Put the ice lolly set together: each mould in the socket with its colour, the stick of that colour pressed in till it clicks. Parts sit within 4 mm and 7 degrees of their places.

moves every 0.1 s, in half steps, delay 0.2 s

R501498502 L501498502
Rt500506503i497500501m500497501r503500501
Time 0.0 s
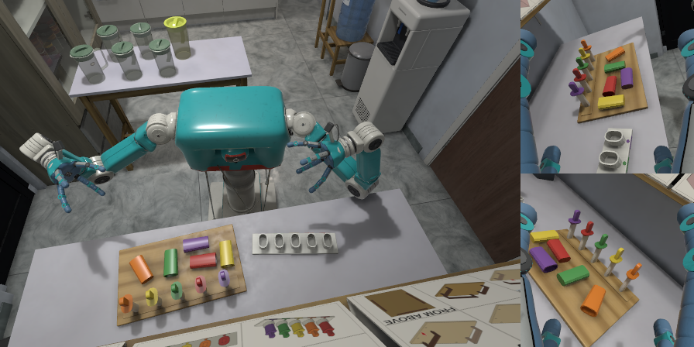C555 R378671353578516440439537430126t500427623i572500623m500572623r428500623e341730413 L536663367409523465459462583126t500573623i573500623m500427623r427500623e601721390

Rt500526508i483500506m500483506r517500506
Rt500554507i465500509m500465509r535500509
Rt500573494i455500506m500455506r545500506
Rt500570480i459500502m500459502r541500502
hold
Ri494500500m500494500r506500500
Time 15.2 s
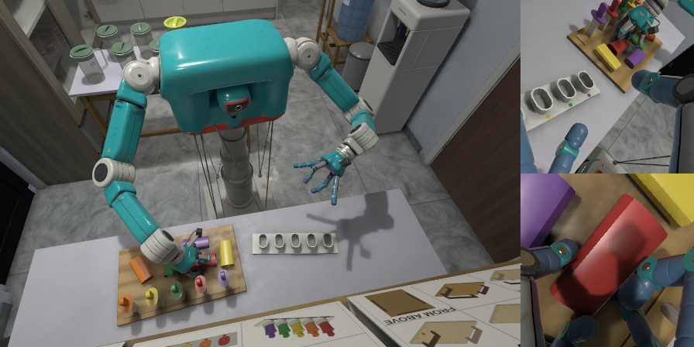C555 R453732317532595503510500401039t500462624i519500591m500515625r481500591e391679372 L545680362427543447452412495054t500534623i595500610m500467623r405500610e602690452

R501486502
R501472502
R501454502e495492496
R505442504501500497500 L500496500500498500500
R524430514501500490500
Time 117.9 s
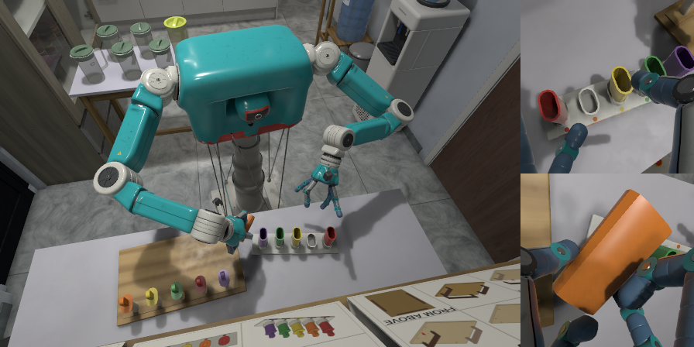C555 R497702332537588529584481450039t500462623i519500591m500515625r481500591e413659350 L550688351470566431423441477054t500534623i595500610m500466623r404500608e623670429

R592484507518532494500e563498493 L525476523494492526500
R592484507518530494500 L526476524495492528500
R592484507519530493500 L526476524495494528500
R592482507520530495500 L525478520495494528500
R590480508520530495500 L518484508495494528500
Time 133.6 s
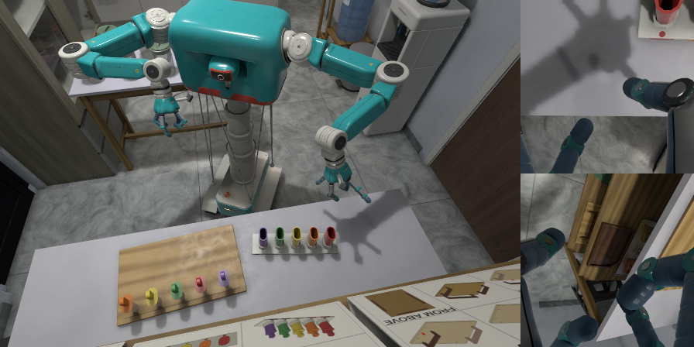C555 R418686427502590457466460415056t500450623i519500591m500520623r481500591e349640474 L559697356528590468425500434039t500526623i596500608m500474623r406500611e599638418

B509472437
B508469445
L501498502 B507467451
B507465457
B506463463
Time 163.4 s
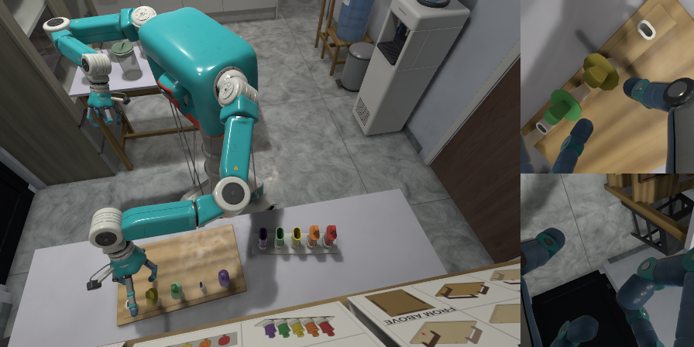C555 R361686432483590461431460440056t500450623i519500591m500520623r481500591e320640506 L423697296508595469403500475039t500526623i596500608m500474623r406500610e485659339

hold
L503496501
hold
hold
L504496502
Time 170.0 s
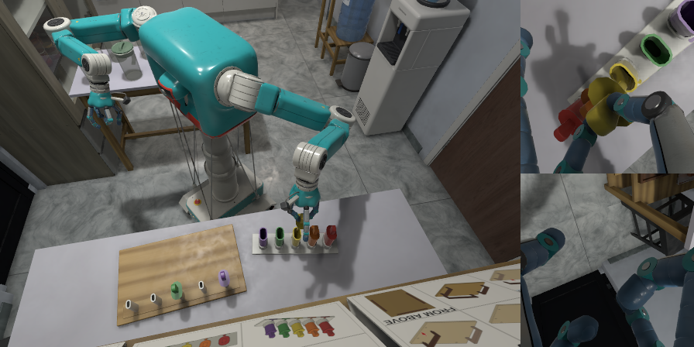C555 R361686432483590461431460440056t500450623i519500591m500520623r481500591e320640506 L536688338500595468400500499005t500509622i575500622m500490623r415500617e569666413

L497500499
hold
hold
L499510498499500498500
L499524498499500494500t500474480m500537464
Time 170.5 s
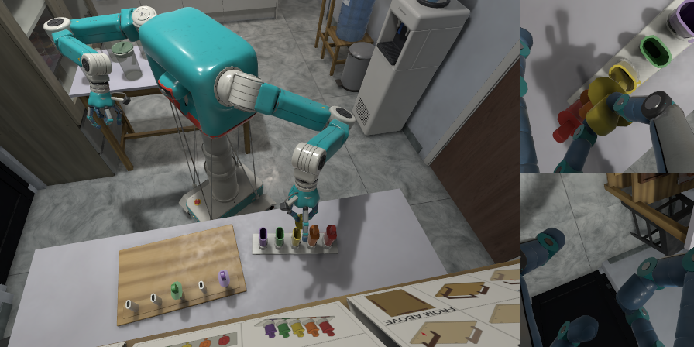C555 R361686432483590461431460440056t500450623i519500591m500520623r481500591e320640506 L535688338500595468400500499005t500509622i575500622m500490623r415500617e569666413

L496538498498500492500
L497546499499500494500
L500550500500500496500
L500548500
L500542500
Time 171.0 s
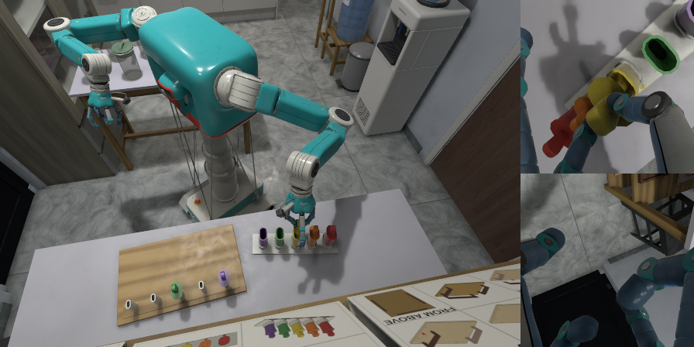C555 R361686432483590461431460440056t500450623i519500591m500520623r481500591e320640506 L535700337506594467400506499005t500509622i575500622m500490623r415500617e568669415

L501538502
L501536502
L500532500
L500526500
L500520500
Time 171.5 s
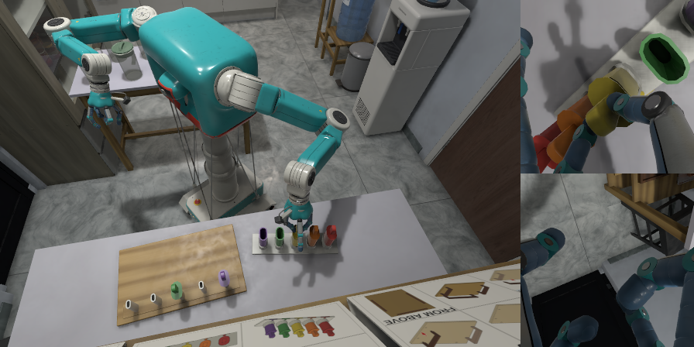C555 R361686433483590461431460440056t500450623i519500591m500520623r481500591e320640506 L535708337506594467400506499005t500509622i575500622m500490623r415500617e566673417

hold
L502514499
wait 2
L500502500
L500490500
L501482497
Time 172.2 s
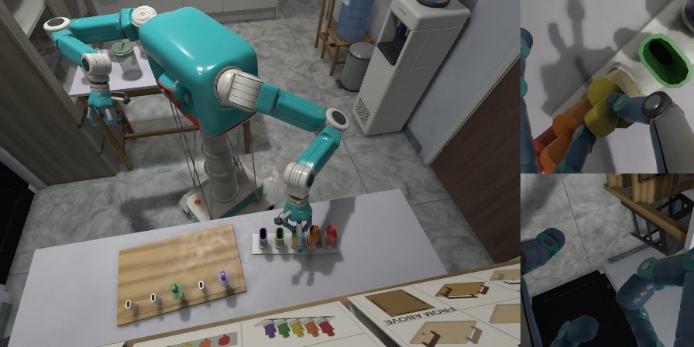C555 R361686433483590461431460440056t500450623i519500591m500520623r481500591e320640506 L535708337506594467400506499005t500508622i575500622m500490622r415500617e566673417

L500476500t500474479m500537465
L501482502
L500492500
L500496500
hold
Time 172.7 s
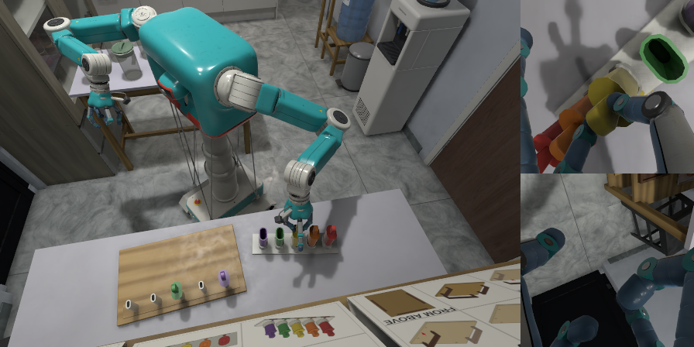C555 R361686432483590461431460440056t500450623i519500591m500520623r481500591e320640506 L535705337506594467400506499005t500509622i575500622m500490622r415500617e567671416

hold
hold
L500508500
L500516500
L500516500
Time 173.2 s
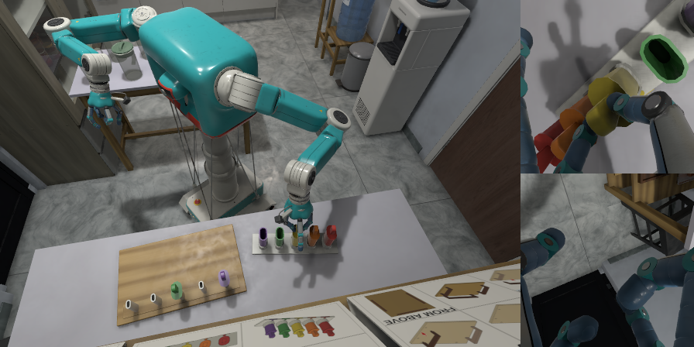C555 R361686432483590461431460440056t500450623i519500591m500520623r481500591e320640506 L535706337506594467400506499005t500509622i575500622m500490622r415500617e567671416

L501510502
L501506502
hold
hold
L500500500t500479485m500531476
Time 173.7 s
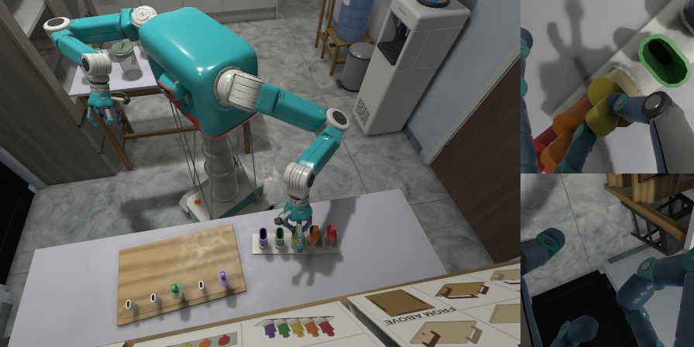C555 R361686433483590461431460440056t500450623i519500591m500520623r481500591e320640506 L535708337506594467400506499006t500509622i575500622m500490623r415500617e566673417

Lt500492496m500512494
Lt500501500m500499500
L500498500t500502500m500498500e497506499
L500488500t500503499m500498499e498502497
L499474498t500504499m500497499
L494456497t500514500i510500495m500487499r495500496
L482446492500498500500t500513501i512500494m500487500
L455452482501496502500i512500493m500490501r494500495
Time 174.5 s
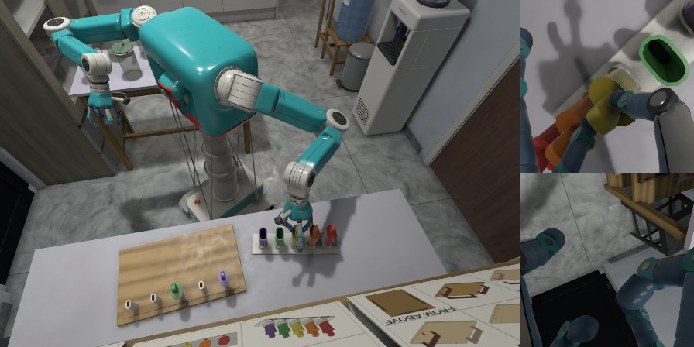C555 R361686432483590461431460440056t500450623i519500591m500520623r481500591e320640506 L534703337506594467400506499019t500516622i577500621m500484622r414500617e567671415

L427464471501494502500t500504501i511500492r492500494
L410474464501492502500i510500492e484476396
L405482465501492502500r495500496e480460394
L406486466501494502500e473458398
L405490465501494502500i502500498e466442397
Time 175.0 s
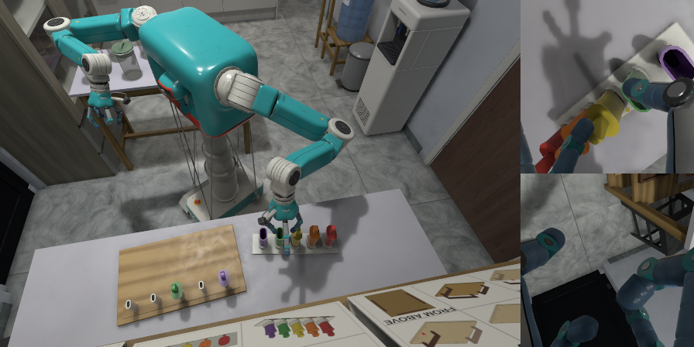C555 R361686432483590461431460440056t500450623i519500591m500520623r481500591e320640506 L518695330506595468400504494038t500526623i593500611m500474623r405500610e564665392

L404492463502494503500e456442401
L403494464502494503500i501500499e445452405
L403494464501494502500i501500500e434472411
L404496466501494502500e429472418
L409496467499494503500
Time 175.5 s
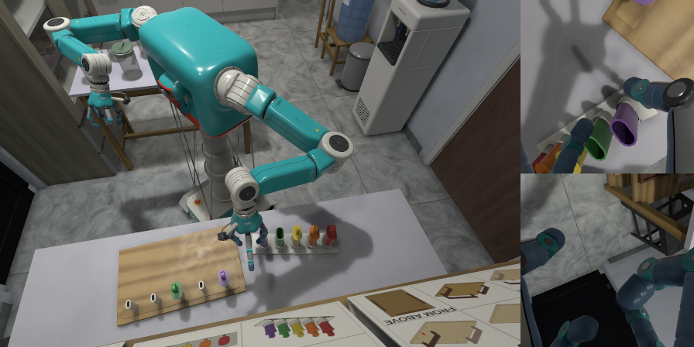C555 R361686432483590461431460440056t500450623i519500591m500520623r481500591e320640506 L489693320507595470401503487038t500526623i596500608m500474623r404500608e551652366

L415498469499494503500
L415498469502494503500
L414498467502494503500
L409500467499496503500
L405502467499496503500
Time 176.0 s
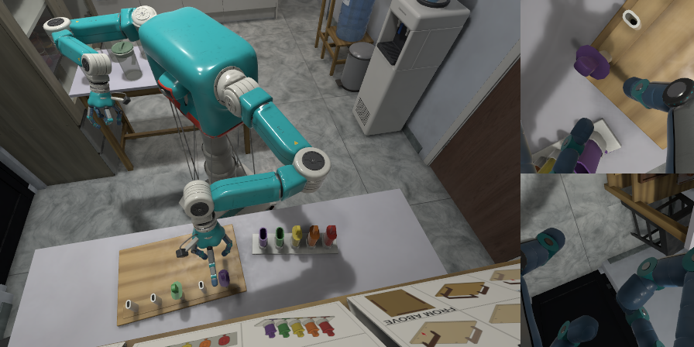C555 R361686432483590461431460440056t500450623i519500591m500520623r481500591e320640506 L468693311508595471402502481038t500526623i596500608m500474623r404500608e530650349

L405504467499494503500
L410508469499494503500
L429512474
L456514484498498501500
L480512493
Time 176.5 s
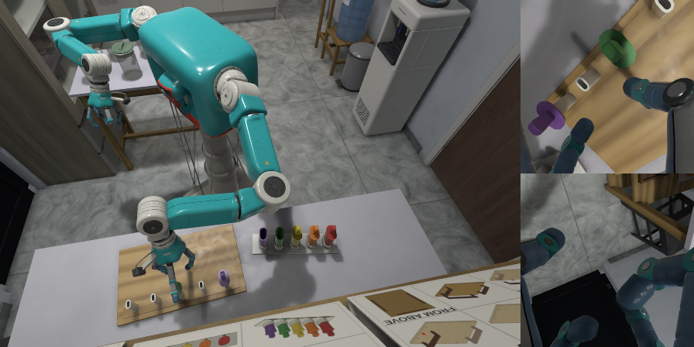C555 R361686432483590461431460440056t500450623i519500591m500520623r481500591e320640506 L444695302507596472403501476038t500526623i596500609m500474623r404500608e505659341

L493504500
hold
hold
hold
hold
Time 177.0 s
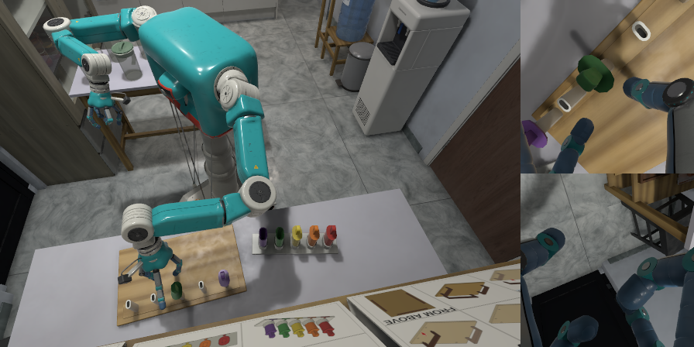C555 R361686432483590461431460440056t500450623i519500591m500520623r481500591e320640506 L440698300507596472403500475038t500526623i596500609m500474623r404500608e502660341

hold
L504496502
hold
hold
hold
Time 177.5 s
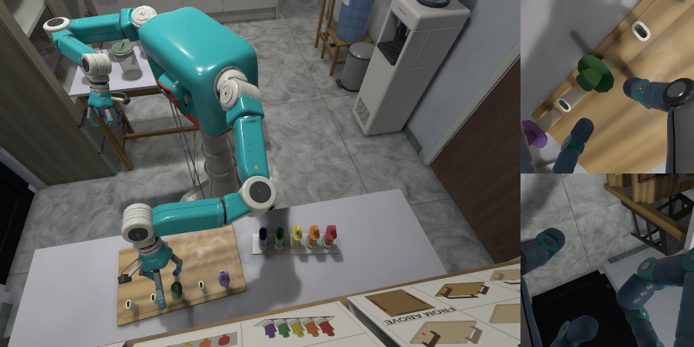C555 R361686432483590461431460440056t500450623i519500591m500520623r481500591e320640506 L440698301507596471403500475038t500526623i596500609m500474623r404500608e502660341

L509508492t500495500m500505500
L518518483
L522528478t500495500m500505500
L519534477t500495500m500505500
L513536483t500495500m500505500
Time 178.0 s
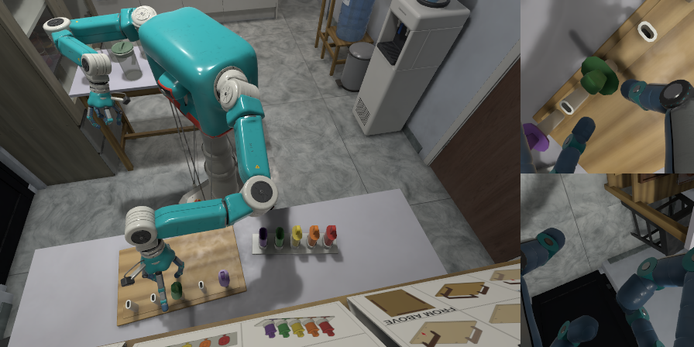C555 R361686432483590461431460440056t500450623i519500591m500520623r481500591e320640506 L442701298507596472403500475031t500522623i596500609m500478623r404500608e504661341

L506532490t500495500m500505500
L503526494t500495500m500506500
L502518496t500495500m500506500
Lt500495500m500506500
Lt500495500m500506500
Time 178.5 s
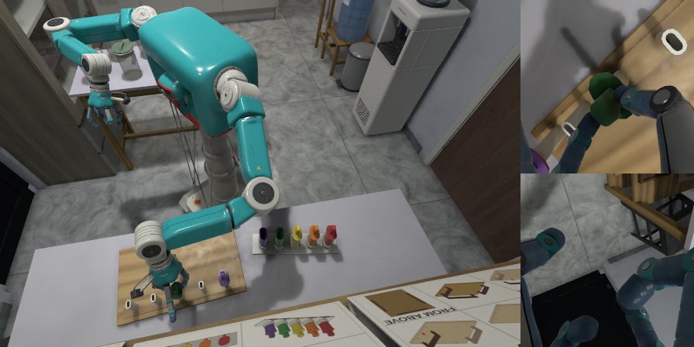C555 R361686432483590461431460440056t500450623i519500591m500520623r481500591e320640506 L444710294507596472403500475016t500514623i596500609m500485624r404500608e505664342

Lt500495500m500506500
Lt500494497m500510495
Lt500483488i498500502m500525481r503500502
Lt500474479i495500504m500536466r505500504
Lt500472477i493500505m500537463r505500504
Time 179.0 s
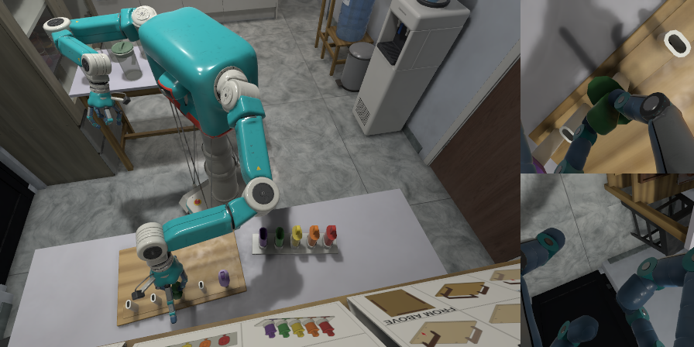C555 R361686432483590461431460440056t500450623i519500591m500520623r481500591e320640506 L444710294507596471403500475008t500510624i596500609m500490624r404500609e505664342

Li494500504m500537465r505500504
Li495500504r505500504
L500482500i494500504r505500504
L500464500r506500504
L503442501i494500504r506500504
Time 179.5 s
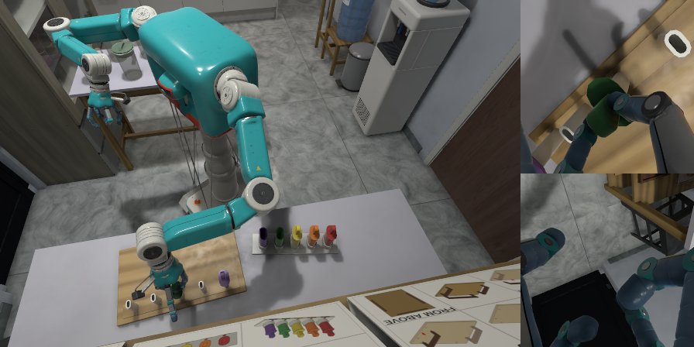C555 R361686432483590461431460440056t500450623i519500591m500520623r481500591e320640506 L444710294507596472403500475005t500509622i588500615m500491623r411500615e505664342

L506426503503502501500i494500503
L522416510513502502500i494500503r504500502
L543422522525504504500
L567440532531506505500i496500502r503500501e556448505
L587462542534508506500r503500502e581434516
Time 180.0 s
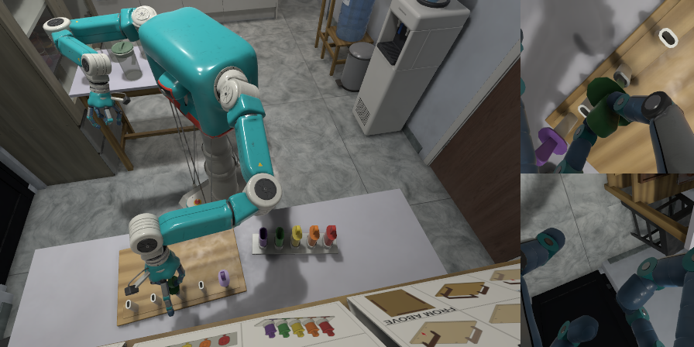C555 R361686432483590461431460440056t500450623i519500591m500520623r481500591e320640506 L447693296506597477403501477005t500509622i579500620m500491623r419500619e508654340

L595476549532508507500r504500502e590434527
L594482550529506506500e586452536
L582488542519504505500r501500500e572458537
L568492534511504503500r501500500e561452537
L560494532508504502500e552446537
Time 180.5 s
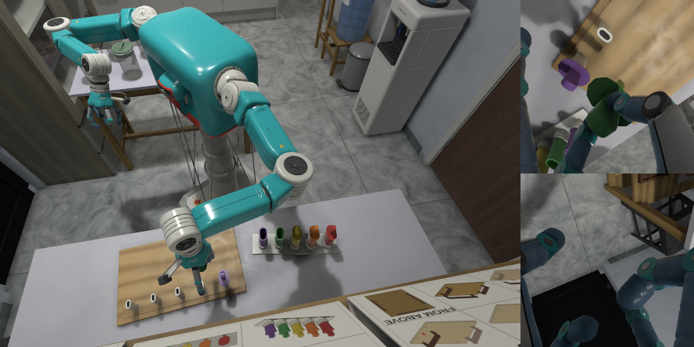C555 R361686432483590461431460440056t500450623i519500591m500520623r481500591e320640506 L470685308500600504401500483005t500509622i576500622m500491623r423500622e530640348

L554494529505504501500e543458535
L547496526503504501500e540482532
L544498523500504500500
L542498524498502501500
L548496527496504500500
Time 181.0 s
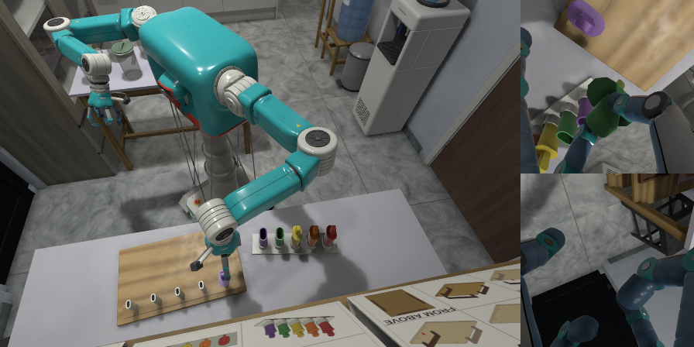C555 R361686432483590461431461439056t500450623i519500591m500520623r481500591e320640506 L484684316498600509401499488005t500509622i576500622m500491623r424500622e542633357

L568496537491506501500
L585498547484506500500e569570575
L596500553476506498500e575564597
L595502556470506497500e568550609
L591506553467506496500e561544622
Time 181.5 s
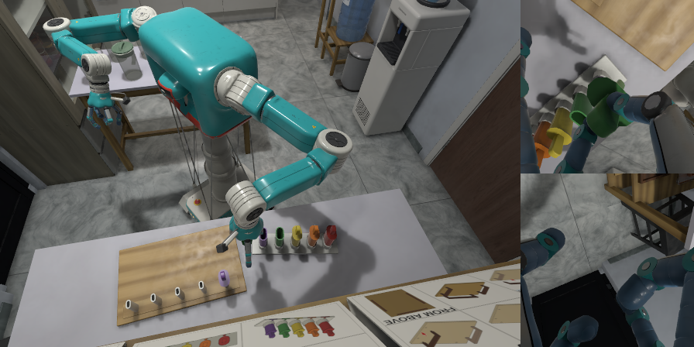C555 R361686432483590461431460439056t500450623i519500591m500520623r481500591e320640506 L501684325497600499400497492005t500509622i576500622m500491623r424500622e558649374

L581510548469506495500e547544621
L557514534476506495500
L533516520485504497500
L514510508
hold
